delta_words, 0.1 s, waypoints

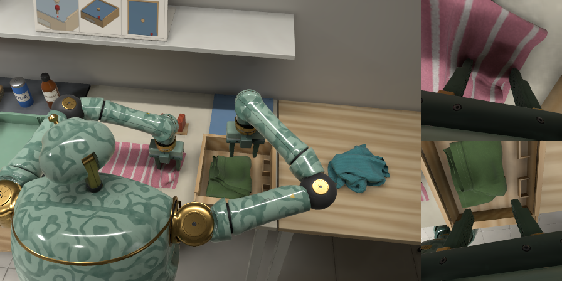R 116 1021 810, 0 100 0, 100 0 -2, 59. L -130 1199 887, 1 100 0, 99 -1 -11, 57. Base. Camera 1213, 1 77 64, 100 -2 0

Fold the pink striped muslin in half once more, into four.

R left 1 down 1 away 1 tipaway 0 L up 5 tipaway 0 open 1 B501499500
